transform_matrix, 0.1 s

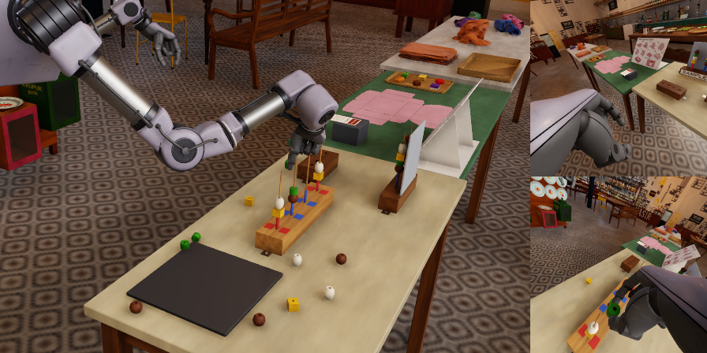R 582 -282 245, -19 15 -97, 70 71 -3, 7, tips 14 31 124, 22 62 125, 5 45 63, -12 43 55, -28 40 51. L 549 400 333, 4 -37 -93, -97 -23 6, 18, tips 15 -24 124, 22 -69 126, 5 -44 74, -11 -40 66, -27 -38 59. Base. Camera -239 -1398 857, 50 75 -43, 85 -53 6
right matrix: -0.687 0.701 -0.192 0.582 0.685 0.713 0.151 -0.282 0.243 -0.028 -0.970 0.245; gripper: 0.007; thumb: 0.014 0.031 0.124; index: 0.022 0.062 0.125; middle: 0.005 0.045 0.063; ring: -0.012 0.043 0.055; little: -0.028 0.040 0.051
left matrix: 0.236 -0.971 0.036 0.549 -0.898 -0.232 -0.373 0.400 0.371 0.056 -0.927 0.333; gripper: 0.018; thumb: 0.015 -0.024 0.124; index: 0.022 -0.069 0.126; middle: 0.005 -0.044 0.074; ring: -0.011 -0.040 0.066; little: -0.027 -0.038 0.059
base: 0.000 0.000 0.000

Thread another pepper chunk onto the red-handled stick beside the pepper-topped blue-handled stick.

right matrix: -0.687 0.701 -0.192 0.574 0.685 0.713 0.151 -0.277 0.243 -0.028 -0.970 0.243; gripper: 0.000; thumb: 0.016 0.038 0.122; index: 0.021 0.056 0.123; little: -0.027 0.040 0.051
left thumb: 0.015 -0.023 0.124
